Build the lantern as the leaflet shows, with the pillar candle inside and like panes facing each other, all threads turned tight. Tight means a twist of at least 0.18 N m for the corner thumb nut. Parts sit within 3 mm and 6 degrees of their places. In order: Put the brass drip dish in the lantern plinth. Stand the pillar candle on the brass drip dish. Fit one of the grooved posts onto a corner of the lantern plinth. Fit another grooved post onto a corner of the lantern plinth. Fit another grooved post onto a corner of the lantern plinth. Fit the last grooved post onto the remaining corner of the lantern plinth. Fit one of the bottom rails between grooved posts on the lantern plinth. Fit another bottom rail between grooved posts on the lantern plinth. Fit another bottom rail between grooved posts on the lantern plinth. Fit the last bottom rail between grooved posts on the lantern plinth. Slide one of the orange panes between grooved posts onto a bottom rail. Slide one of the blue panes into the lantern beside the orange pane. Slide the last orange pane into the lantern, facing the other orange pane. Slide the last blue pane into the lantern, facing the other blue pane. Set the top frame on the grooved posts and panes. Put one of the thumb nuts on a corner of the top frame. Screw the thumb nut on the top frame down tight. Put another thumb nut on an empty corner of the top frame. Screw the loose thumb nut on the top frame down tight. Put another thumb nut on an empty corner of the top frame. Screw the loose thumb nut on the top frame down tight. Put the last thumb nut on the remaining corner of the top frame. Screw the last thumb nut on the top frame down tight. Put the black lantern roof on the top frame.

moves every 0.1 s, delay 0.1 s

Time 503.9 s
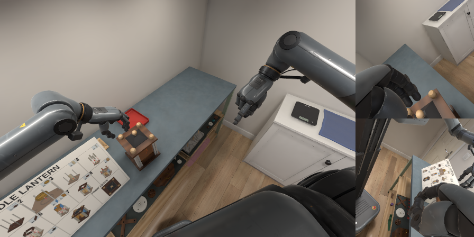C549 R565599340503600499414502450000t535577594i530610621m506540565r487537560e619559278 L444613330503600500429502430036t517479623i526427625m506427625r487460567e379575237

hold
hold
hold
hold
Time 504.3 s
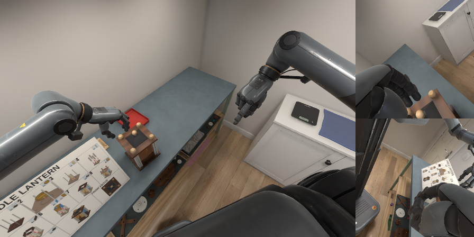C549 R565599340503600499414502450000t535577594i530610621m506540565r487537560e619559278 L444613330503600500429502430036t517479623i526427625m506427625r487460567e379575237

done
